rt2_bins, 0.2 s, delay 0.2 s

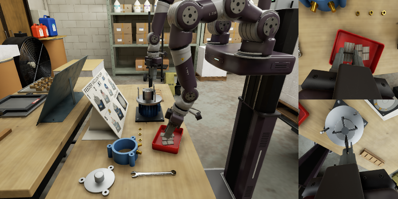R 438 -132 230, 0 0 -100, 71 -70 0, 3. L 388 219 74, 33 -13 -93, -22 -97 6, 27. Base. Camera 488 894 534, -2 -92 -40, -100 3 -1

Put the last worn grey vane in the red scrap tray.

0 128 128 125 128 128 128 254 128 125 114 128 128 133 255 128 128 128
